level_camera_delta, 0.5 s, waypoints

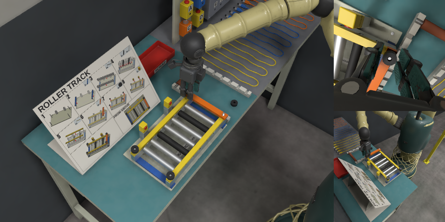R 85 1059 844, 0 100 0, 51 0 86, 34. Base. Camera 1151, 0 82 58, 100 0 0

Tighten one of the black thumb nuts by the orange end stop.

R500500500500380500500 B500500500
